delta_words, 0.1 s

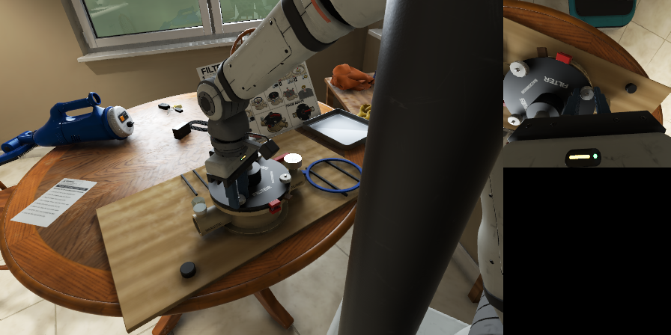R -66 399 465, -1 100 0, -52 0 -86, 26. Base. Camera 529, -6 57 82, 100 10 0

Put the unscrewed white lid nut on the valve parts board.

R up 1 ccw 22 close 12 B500500500
